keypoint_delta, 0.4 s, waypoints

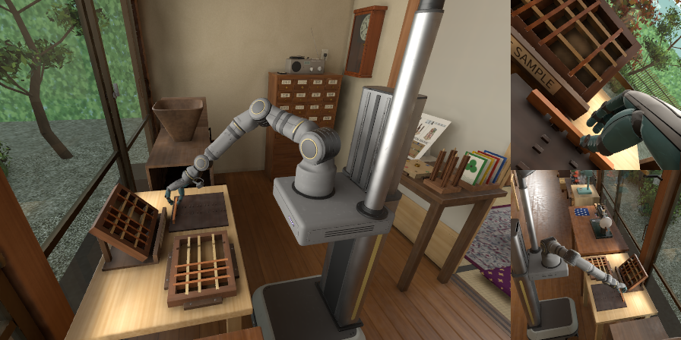R -327 600 868, -14 99 -3, -97 -14 -19, 14, tips 13 26 105, 18 53 106, 4 53 105. Base. Camera 649, 1 45 89, 100 -2 0

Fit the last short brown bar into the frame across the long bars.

R500520498505501503496500501t500500500i500500500m500500500 B500500500
